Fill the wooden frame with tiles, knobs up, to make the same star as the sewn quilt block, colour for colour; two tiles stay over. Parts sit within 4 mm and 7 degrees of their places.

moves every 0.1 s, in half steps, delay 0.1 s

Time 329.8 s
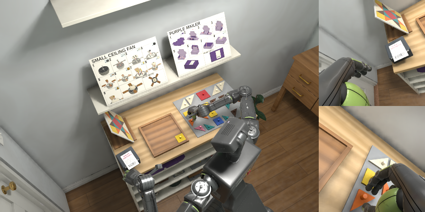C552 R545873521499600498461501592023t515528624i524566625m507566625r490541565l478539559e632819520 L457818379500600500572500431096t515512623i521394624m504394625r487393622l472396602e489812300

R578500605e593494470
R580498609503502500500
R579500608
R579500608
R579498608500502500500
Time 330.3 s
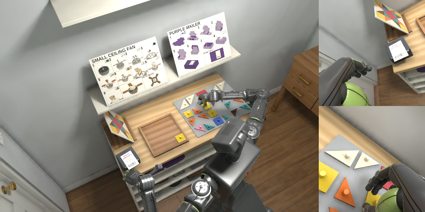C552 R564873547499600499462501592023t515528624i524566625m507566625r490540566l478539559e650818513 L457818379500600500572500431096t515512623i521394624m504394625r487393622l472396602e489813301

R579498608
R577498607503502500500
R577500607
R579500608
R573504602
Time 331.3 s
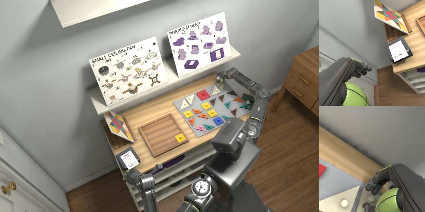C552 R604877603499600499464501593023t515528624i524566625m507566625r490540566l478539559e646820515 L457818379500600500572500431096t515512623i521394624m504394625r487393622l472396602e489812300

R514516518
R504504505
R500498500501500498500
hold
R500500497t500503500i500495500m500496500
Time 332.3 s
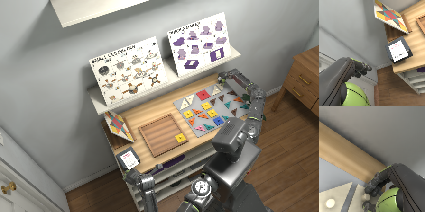C552 R606884607500600500465500594014t515532624i524560625m507561625r490540566l478539559e644822516 L457818379500600500572500431096t515512623i521394624m504394625r487393622l472396602e489812300

Rt500503501i500498500m500496501
Rt500499500i500500499m500495500
Rm500494499
Rt500506498i499496499m500498499l501500500
R500498500t501511498i499495500r500500498l501500498
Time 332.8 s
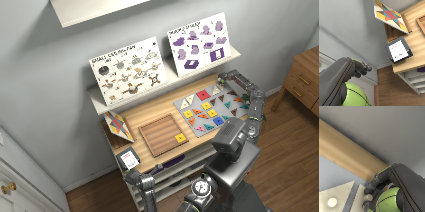C552 R606886606500600500465500594009t515531625i524557625m507554626r490540566l478539559e644823516 L457818379500600500572500431096t515512623i521394624m504394625r487393622l472396602e489812300

Rt500509498r500500497
Ri499496499l500500497
R500494500t501506499r500500497
R501474498i499495498m499498499l500501498
R499452494500498500500
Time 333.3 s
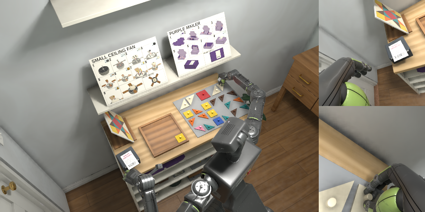C552 R606885607500600500465500594007t514534625i524557626m507555626r490540562l478540556e644822515 L457818379500600500572500431096t515512623i521394624m504394625r487393622l472396602e489812300

R483446479500496500500t502507498m500498499r500501498
R463454459500492500500l501500499
R442468441500488500500
R429478425500484500500r500501499
R419488415499482502500t502507498i499494498
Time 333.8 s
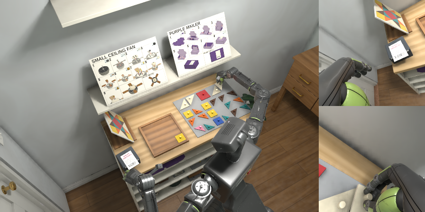C552 R599874599500600500459500591006t514535625i524557626m506555625r490541560l479540554e650819513 L457818379500600500572500431096t515512623i521394624m504394625r487393622l472396602e489812301

R412492410499482502500t502508498r500501499l500500499e512492494
R411498409498480499500e503492500 Le500502500
R409498408498480499500r500500499e495496504
R410500406497480500500e487500507
R409498408499480502500
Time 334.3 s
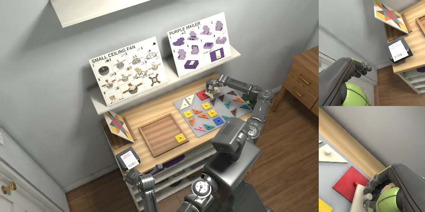C552 R576873575501600501444500583006t515535625i525556626m506555625r490542559l478540553e652818512 L457818379500600500572500431096t515512623i521394624m504394625r487393622l472396602e489813301

R411500409499480502500
R412500408499480502500
R412498408500480500500
R411498409500480500500e447498523
R411498409497482500500e437498523
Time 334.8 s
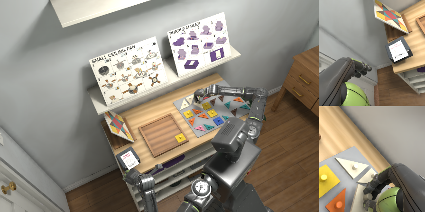C552 R550873548500600501428499570006t515535625i525556626m506555625r490542559l478540553e641818517 L457818379500600500572500431096t515512623i521394624m504394625r487393622l472396602e489813301

R412498410497482500500e430498522
R414500409500480500500
R414500409500480500500
R416500413499482502500
R422502418500482500500
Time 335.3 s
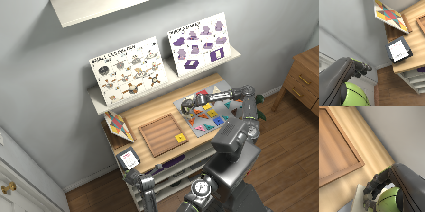C552 R528873526500600500418500557006t515535625i525556626m506555625r490542559l478540553e625819521 L457818379500600500572500431096t515512623i521394624m504394625r487393622l472396602e489813301

R432506428500484500500e423504502
R443508439499488502500e431500498
R457512454500490503500
R473514469502492501500
R488506486t503507498i498493498m500499500
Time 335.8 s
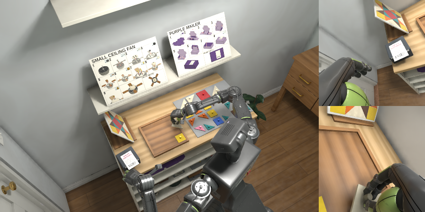C552 R510876507500600500411500545006t515535625i525556626m506555625r490542559l478540553e603821521 L456818378500600500572500431096t515512623i521394624m504394625r487393622l472396602e489813301

R498502496
hold
Rt502506498i498494497
Rt501505499i499495498
Rr500500501l500500501
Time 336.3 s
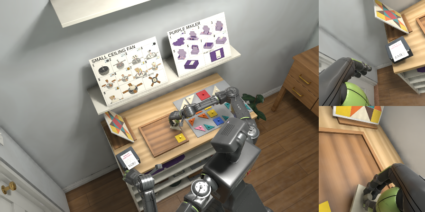C552 R508877505500600500411500545006t515535625i524556626m507555626r490542559l478540553e603821521 L457818379500600500572500430096t515512623i521394624m504394625r487393622l472396602e489813301

R504498501m500500499
R507498500
hold
hold
hold
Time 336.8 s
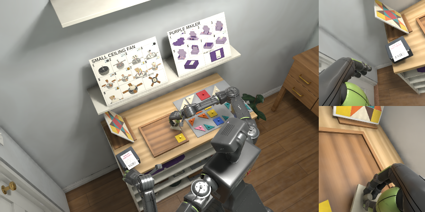C552 R509877505500600500411500545007t515535625i525556626m507555625r490542560l478540554e603821521 L457818379500600500572500431096t515512623i521394624m504394625r487393622l472396602e489813301

R502510501498508499500
R502524501497514498500
R503528500496510499500
R503520500
R504514501500500500500
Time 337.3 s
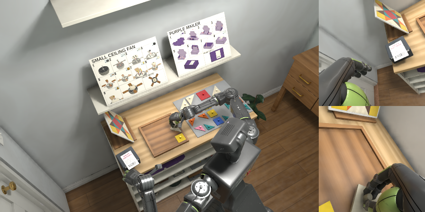C552 R509882505501600498414502551007t515535625i525556626m507555625r490542560l478540554e602824521 L456818379500600500572500431096t515512623i521394624m504394625r487393622l472396602e489813301

R507508500
R507504500
R504504501
hold
hold
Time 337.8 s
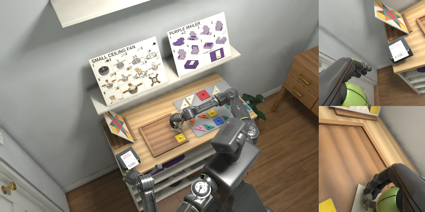C552 R510884506501600498414502551007t515535625i525557626m507555625r490542560l478540554e602825521 L456818378500600500572500431096t515512623i521394624m504394625r487393622l472396602e489813301

hold
R503500500t501503499i499497499
Rt500499500i500499500
Rt500498500i500502500m500502500
R503498500t500496500i500504500m500505500
R503492500t500492500i500511500m500510500r500499502l500500501
R503484502t500495499i499510499r500498503l501499503
R505470504i499505499r500498503l501499504
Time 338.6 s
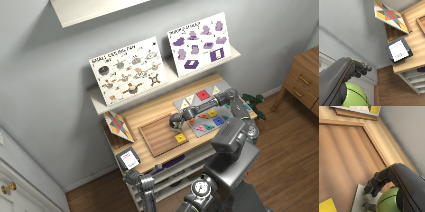C552 R510883506501600498414502551023t515527625i525566626m507564625r490540561l478540555e603824521 L456818379500600500572500431096t515512623i521394624m504394625r487393622l472396602e489813301

R511458509t500501500i499500500r500499503l501499503
R532458524i500498500l500500502
R557466544500502500500r500500502e566478505
R579476561500504500500i500499500l500500501e589478502
R592488570r500501501
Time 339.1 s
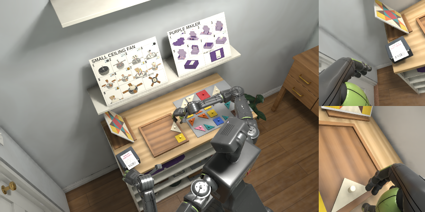C552 R518874512501600499414501551023t515528625i524565625m507566625r490539565l479539559e611820522 L456818379500600500572500430096t515512623i521394624m504394625r487393622l472396602e489813301

R602496578500502500500r500501501
R604496582502504501500
R607498584
R607500584500504500500
R600504579
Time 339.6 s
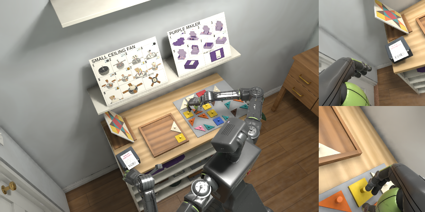C552 R548873536500600499416501554023t515528625i524565625m507566625r490540566l479539559e645819516 L457818379500600500572500431096t515512623i521394624m504394625r487393622l472396602e489813301

R596508576500502500500
R583512566500502500500
R573516556
R554524541501502498500
R538526529
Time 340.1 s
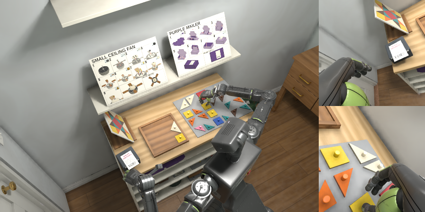C552 R569878553500600499417501556023t515528625i524565625m507566625r490540566l479539559e658819508 L457818379500600500572500431096t515512623i521394624m504394625r487393622l472396602e489813301

R517516513
R505504504
R500500500
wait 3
R497498500
R496500499
hold
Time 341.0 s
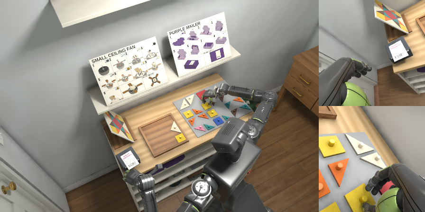C552 R572880555501600499417501556023t515528625i524565625m507566625r490540566l479539559e658819508 L457818379500600500572500431096t515512623i521394624m504394625r487393622l472396602e489813301

hold
hold
R501510498500500503500t500506500i500495500m500496501
R501522498
R501526498t500506500i500494500m500495500
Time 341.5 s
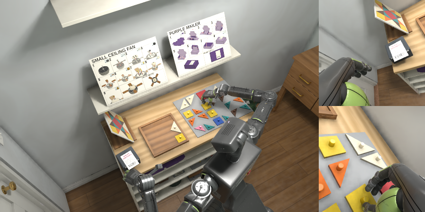C552 R571883555500600500417500556015t515532625i524562626m507563626r490540566l479539559e658819508 L457818379500600500572500431096t515512623i521394624m504394625r487393622l472396602e489813301

R500520500t500505500i500494500m500494500
R500510500t500505500i500494500m500494500
R500502500t500502500i500494500m500497500
Rt501505498i499498499m500498498
Rt501508497i499498498m499497498r500500497l500500498
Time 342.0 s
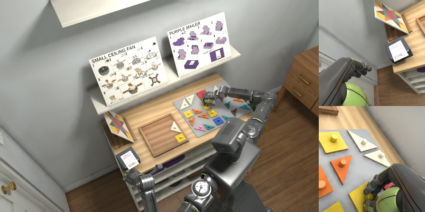C552 R571885555499600500417500556007t515535625i524556626m507558626r490540566l479539559e658820508 L457818379500600500572500431096t515512623i521394624m504394625r487393622l472396602e489813301

Rl501500497
Ri499497499r500500497
Rr500500497l501501498
Rr500500497l500500498
R500494500
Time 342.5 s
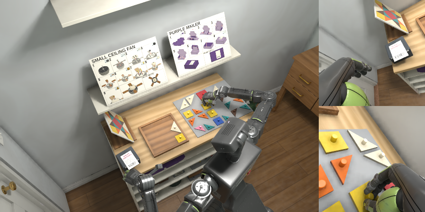C552 R571885555499600500417500556006t515537624i524557626m506558626r490540562l479540556e658820508 L457818379500600500572500431096t515512623i521394624m504394625r487393622l472396602e489813301

R498476499r500501498l500500498
R494454498
R474450491
R453456479t500506498r499501499l500501499e477490517
R427468470e459492527
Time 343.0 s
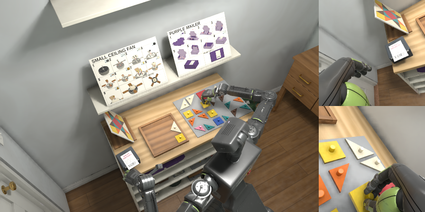C552 R566876552499600500417500556006t515537624i524557626m506559626r490541559l479540553e656818510 L457818379500600500572500431096t515512623i521394624m504394625r487393622l472396602e489812300

R412478463e442496533
R400490456500498500500e426500537
R393494456500498500500
R391498455
R392498453500498500500
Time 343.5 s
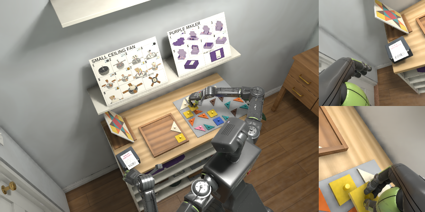C552 R539873541500600499417500555006t515537624i524557626m506559626r490542559l478541553e635818519 L457818379500600500572500431096t515512623i521394624m504394625r487393622l472396602e489813301

R392498453
R392498453e393498514
R398500455e397496507
R403502459502498501500
R417508464
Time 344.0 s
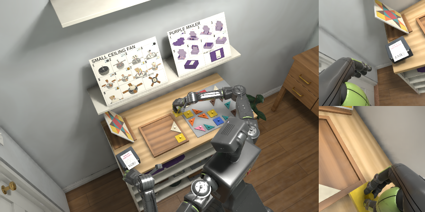C552 R511874529500600499416500554006t515537624i524557626m506559626r490542559l478541553e608819522 L456818379500600500572500431096t515512623i521394624m504394625r487393622l472396602e489813301

R429508468
R448512476
R467512484
R485508493
R497502498
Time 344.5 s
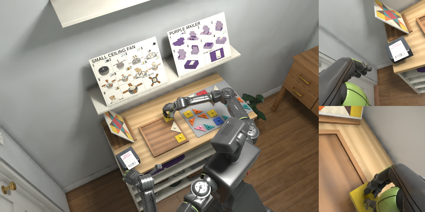C552 R497877523500600500416500554006t515537624i524557626m506559626r490542559l478541553e594821520 L456818379500600500572500431096t515512623i521394624m504394625r487393622l472396602e489813301

hold
hold
Rt500505498i499496498m501496498
hold
R504498501
R506496502
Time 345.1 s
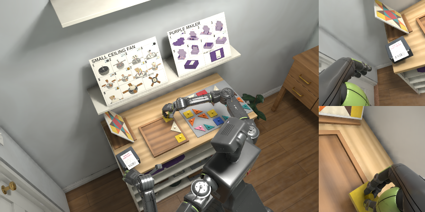C552 R497877523500600500416500554007t514536624i524556625m507558625r490542559l478541553e594821520 L456818379500600500572500431096t515512623i521394624m504394625r487393622l472396602e489813301

hold
hold
R503498500
L503498500
R503506500502502501500
R506518499502504504500
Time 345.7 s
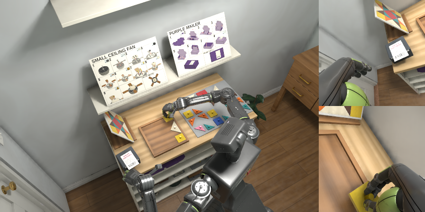C552 R497877523500600500416500554007t514536624i524556625m507558625r490542559l478541553e595822520 L456818379500600500572500431096t515512623i521394624m504394625r487393622l472396602e489813301

R506526499502504504500
R504524501e498508499
R504518501500502500500e496500499
R505508504
R504502505
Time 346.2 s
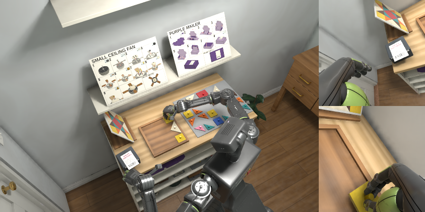C552 R498883524498600501417498556007t514536624i524556625m507558625r490542559l478541553e595823519 L456818379500600500572500431096t515512623i521394624m504394625r487393622l472396602e489813301

R504498505
R505502504
R506504502
R504504501
hold
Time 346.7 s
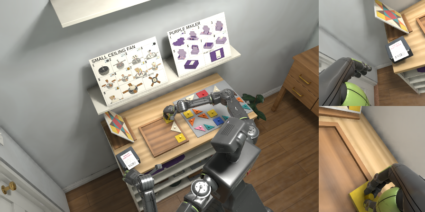C552 R498884524498600501417498556007t514536624i524556625m507558625r490542559l478541553e595824520 L456818379500600500572500431096t515512623i521394624m504394625r487393622l472396602e489813301

hold
Rt500504499i500498499m499498499
R503496500t500501500i500499500m500499500
Rt500499500i500501500m500501500
R502496501t500497500i500503500m501503500
R502492501t500495500i500505500m500505500
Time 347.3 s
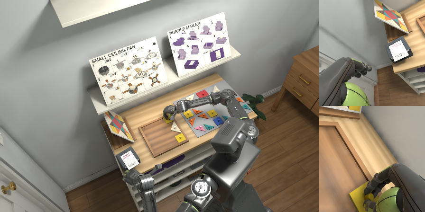C552 R498884524498600501418498557010t514534624i524558625m507560625r490542559l478541553e595824520 L456818379500600500572500431096t515512623i521394624m504394625r487393622l472396602e489813301

R503484500t500494500i500508500m500507500r500499503l500500502
R506470502i500506500m500504500r500498503
R511460509m500502500r501498504l501498503
R528460526500498500500r500499503l501498503
R548466546500496500500t501500500r500500502l501499504
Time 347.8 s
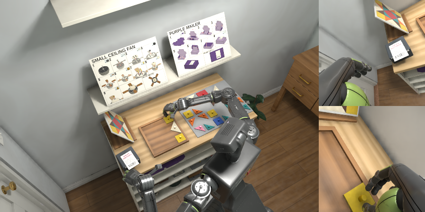C552 R500878526498600501417498556022t514529624i524565625m507565625r490540562l479539556e597822520 L456818379500600500572500431096t515512623i521394624m504394625r487393622l472396602e489813301

R567480567498494499500r500500502
R579490578498494499500e568490507
R582498583498494499500r500500502l500500501
R581502582500494500500r500501501
R573512573500494500500
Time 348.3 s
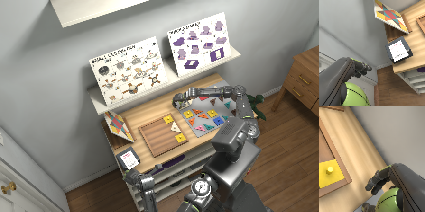C552 R521875547499600500414499551022t515529624i524566625m507566625r490540566l479539560e617819522 L457818379500600500572500430096t515512623i521394624m504394625r487393622l472396602e490812300

R562516560498496499500
R548524546500496497500
R531524531
R516516515
hold
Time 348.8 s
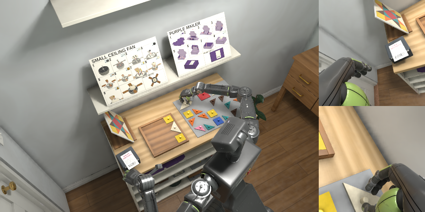C552 R531880558500600500413500549022t515529624i524566625m507566625r490540566l479539560e623822521 L457818379500600500572500431096t515512623i521394624m504394625r487393622l472396602e490812300

hold
hold
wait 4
R500510497t500504500i500496500m500495500
R498520499
R500524500t500504500i500496500m500495500
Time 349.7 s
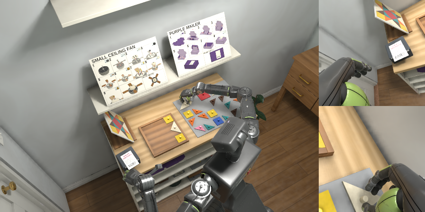C552 R531882558500600500413500549018t515531624i524564625m507563625r490540566l479539560e623823521 L457818379500600500572500431096t515512623i521394624m504394625r487393622l472396602e490812300

R501518498t500503500i500496500m500495500
R501512498t500503500i500496500m500495500
Rt500503500i500496500m500494500
R503498500t500499500i500495500m499500499
Ri500495500
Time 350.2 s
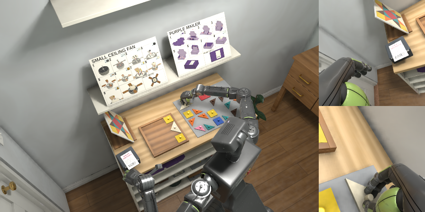C552 R531885559500600500413500549009t515534624i524558625m507557626r490540566l479539560e622824521 L457818379500600500572500431096t515512623i521394624m504394625r487393622l472396602e490812300

Ri499495500m500501499
Rt500504500i499500500m500498500
Rt500507498i499500499m500497499r500500498l500501498
Rm500497499r500500497
R501494498i500498499m500497499r500500497l501500497
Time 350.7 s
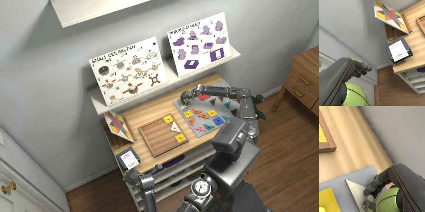C552 R531885558500600500413500549008t515534624i524555625m506557625r490540565l479539559e623824521 L457818379500600500572500431096t515512623i521394624m504394625r487393622l472396602e490812300

R500474497t500504499r500500497l500500498e504484501
R496452495500502500500m500496499r500501498l500500498
R481448483500510500500
R460454467500518500500
R438468450500526500500
